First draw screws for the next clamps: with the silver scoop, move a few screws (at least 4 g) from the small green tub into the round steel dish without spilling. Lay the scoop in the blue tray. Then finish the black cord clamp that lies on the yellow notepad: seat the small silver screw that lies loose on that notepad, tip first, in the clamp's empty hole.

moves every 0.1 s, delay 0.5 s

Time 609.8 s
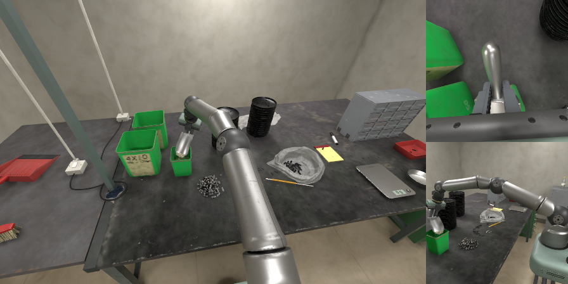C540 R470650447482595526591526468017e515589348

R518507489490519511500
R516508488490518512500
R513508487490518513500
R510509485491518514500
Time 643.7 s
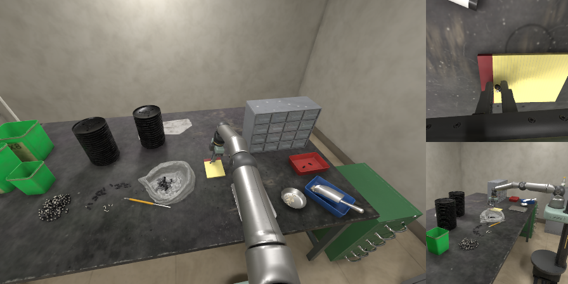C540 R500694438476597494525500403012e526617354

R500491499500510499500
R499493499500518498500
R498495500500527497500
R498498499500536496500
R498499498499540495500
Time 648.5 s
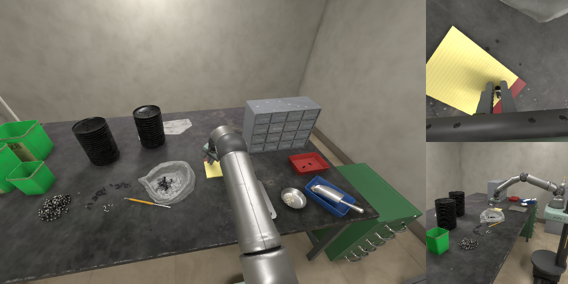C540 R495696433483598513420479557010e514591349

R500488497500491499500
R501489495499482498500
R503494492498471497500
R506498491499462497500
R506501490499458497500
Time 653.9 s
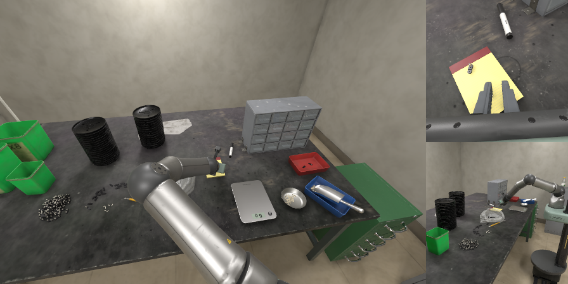C540 R506686418518571568596501473015e458593313

R496500498517478500500
R498507498512484501500
R499512499508491501500
R499513499504496501500
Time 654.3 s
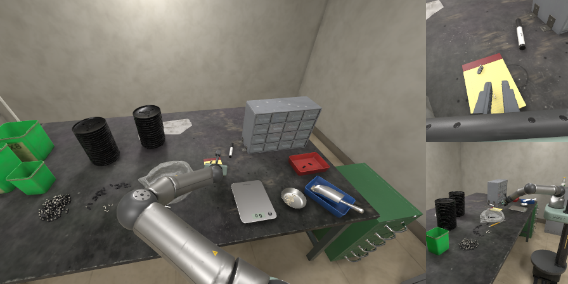C540 R505684418500555583600502499015e450616307

R500510499
R501506500
hold
hold
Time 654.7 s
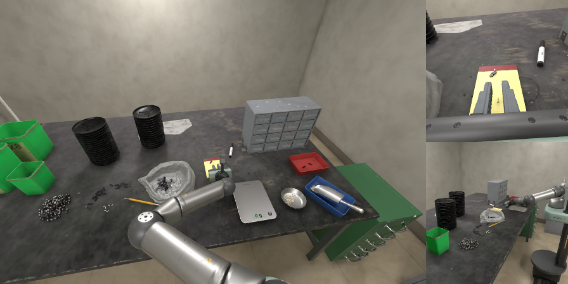C540 R503686418478538590597500524015e452637307

hold
R500502500500501500500
R500504501500503500500
R499507501499504500500
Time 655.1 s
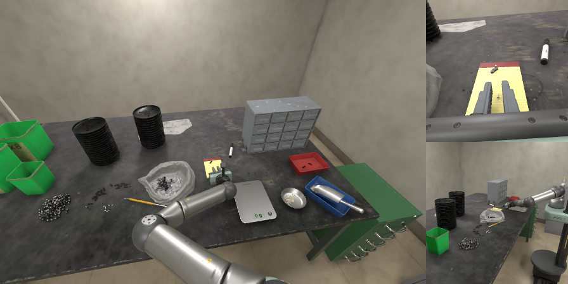C540 R503689418477537590597500525015e452639307

R499508501499505500500
R499508501500504500500
R499507500500503500500
R500506500
R500504500
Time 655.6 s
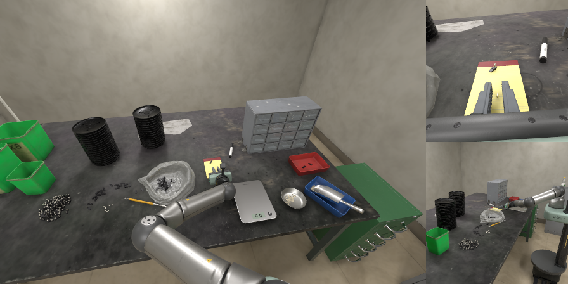C540 R503691418480538591598500521015e452639307

R500503500
R500502500
hold
hold
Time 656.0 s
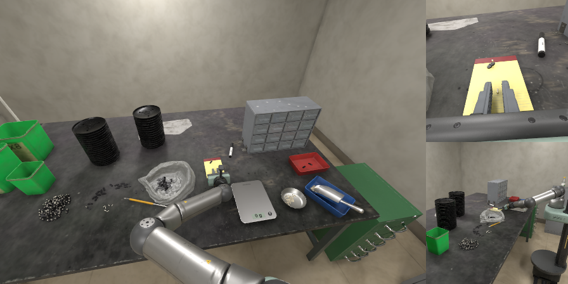C540 R503694418485538591599500516015e451640305

R500502500500500500484
hold
hold
hold
hold
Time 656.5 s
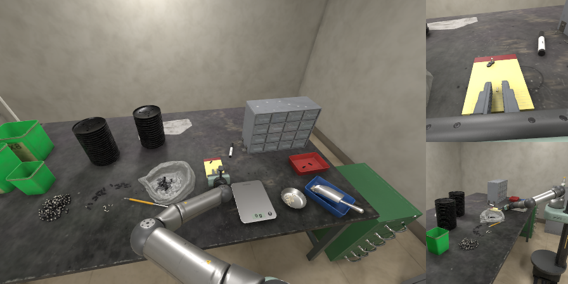C540 R503694418485537591599500516015e451641305

hold
R500499500
R500495500
R499489500499499500500
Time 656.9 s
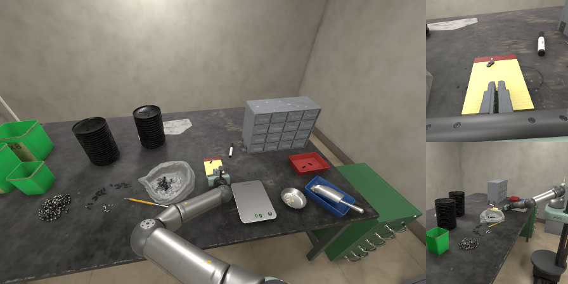C540 R503694418485537592599500516004e451641305

R498485501498497499500
R497486503494492498500
R494488504490485496500
R492493505485477493500
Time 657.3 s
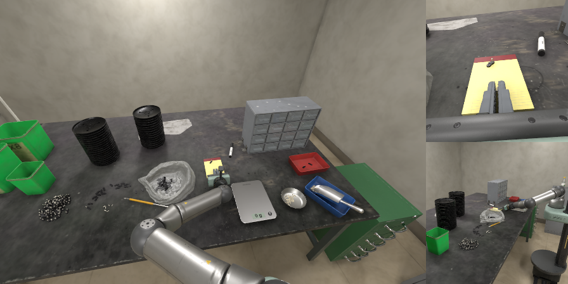C540 R503694418485538591599500516004e451640305

R490497505482471491500
R490501505481467488500
R491501504481466486500
R494501504482466483500
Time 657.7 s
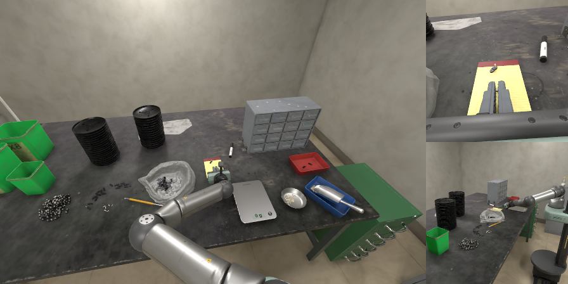C540 R501688419475546585596498529004e453634310

R495501504485465480500e530509526
R496501505488465478500
R497501506491466478500
R498500507495466477500e519497515
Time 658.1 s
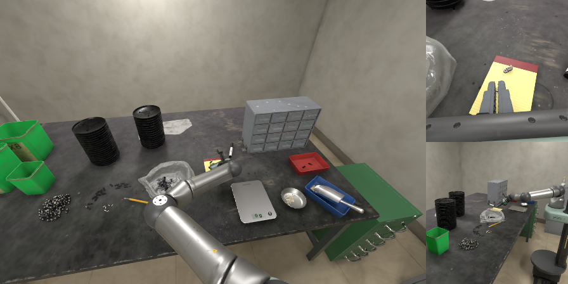C540 R497687421454569556576497565004e464631325

R499499509498466476500e513495510
R499497511502466476500
R499498513504466477500
R498498513506468479500
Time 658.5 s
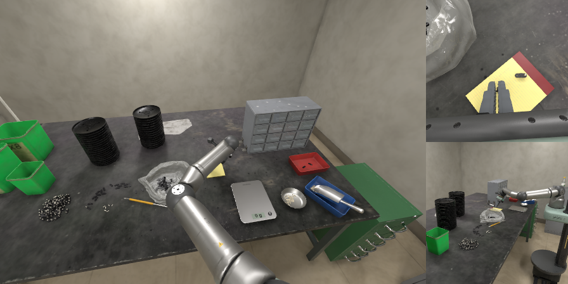C540 R495687423462591515531498595004e477634336

R499500512507472481500
R498502510507478486500
R499505507505485491500
R500507504503492495500
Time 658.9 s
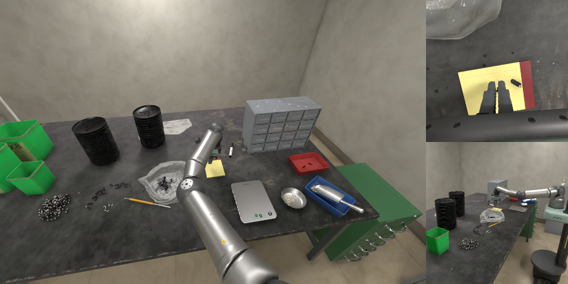C540 R495686428498600501471498596004e481633338

R500509501
R499507500
R499504500
R500502500
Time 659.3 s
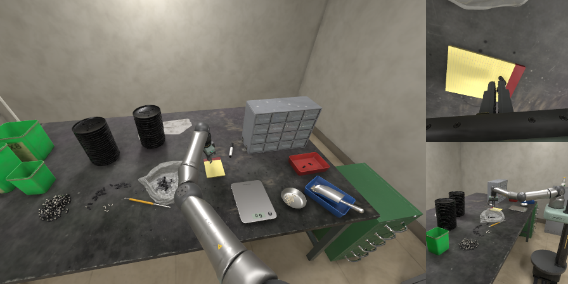C540 R495687433518597513440500580004e477638335

hold
hold
hold
R500501500
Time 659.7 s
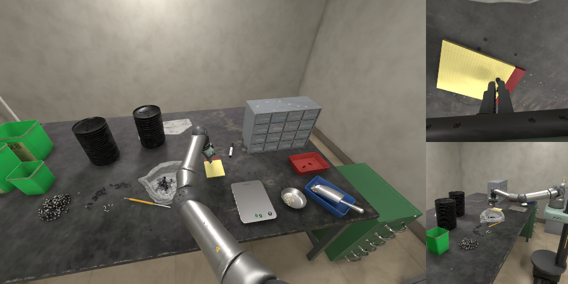C540 R494690433519597515438500579004e477640334

hold
R500503500
R500504500
R500505500
R499504500
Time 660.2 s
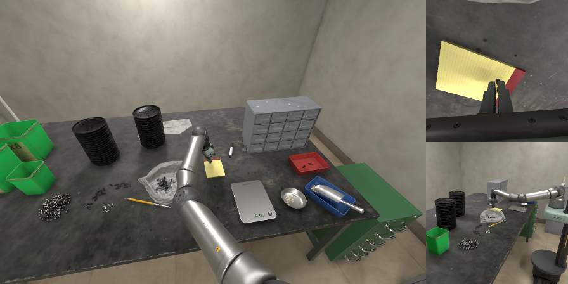C540 R495690433519597515438500579004e477640334

R499504500
R500504500
R501504500
R500502500
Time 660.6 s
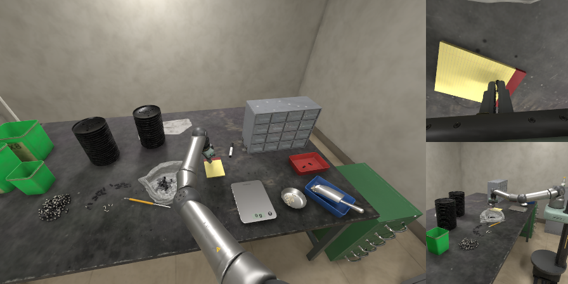C540 R495692433519597515438500579004e477641334

hold
hold
R500500500
hold
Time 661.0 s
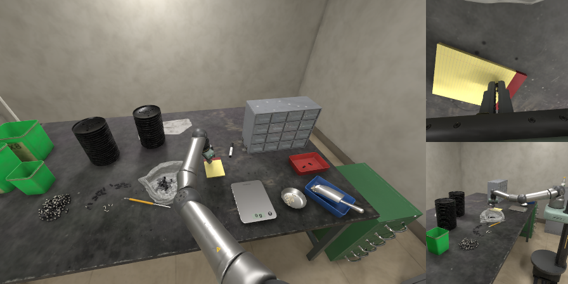C540 R494694433519597515438500579004e477642334

hold
hold
R500501500
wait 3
R500501501
hold
hold
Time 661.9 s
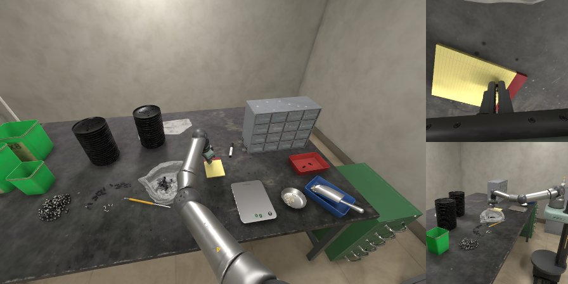C540 R494694433519597515438500579004e477642334

hold
R500500500500500500510
R500500500500500500508
hold
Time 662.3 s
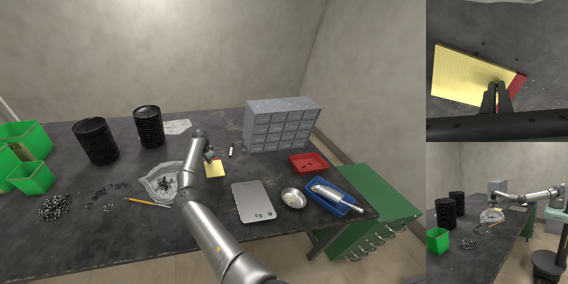C540 R494694433519597515438500579004e478642334

hold
hold
hold
R500498500
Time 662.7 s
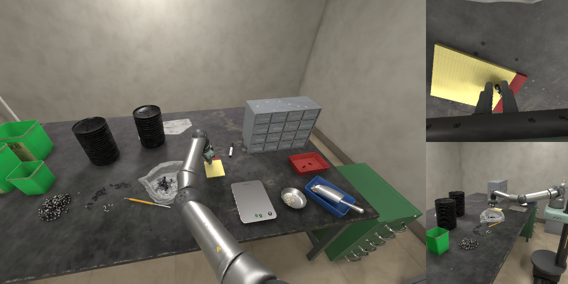C540 R494694433519597515438500579012e478642334

R500496500
R500493500e500500499
R500490499e499499499
R501487496e496498497
R502482493
R503477487
R504473482
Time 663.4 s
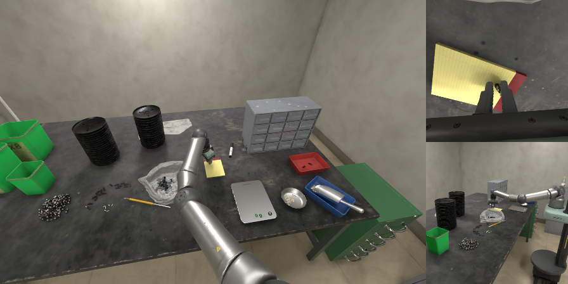C540 R494693433519597515438500579012e478641334

R504471480
R504473482
R503480486500500499500e487489491
R502487490e490489494
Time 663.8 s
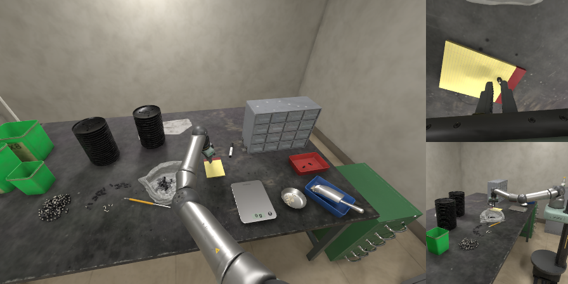C540 R495685430519597515438500579012e474640332

R501494495e495494497
hold
hold
hold
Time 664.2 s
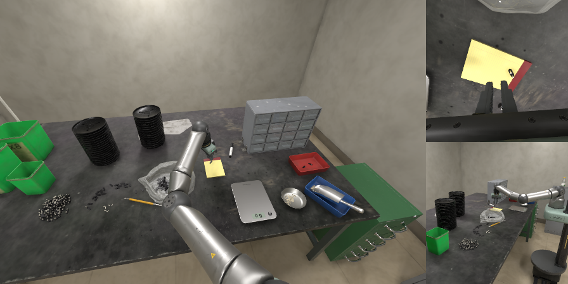C540 R497674422519597515438500579012e467637327

hold
R500500500
hold
hold
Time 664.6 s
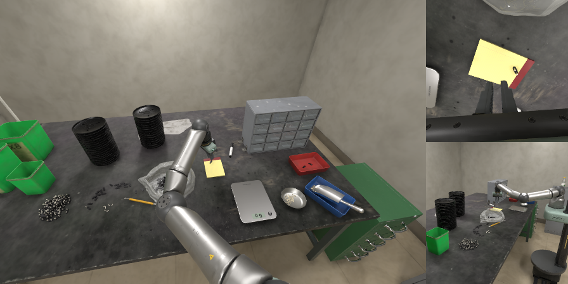C540 R497672421520597515438500579012e466635326

hold
hold
hold
hold
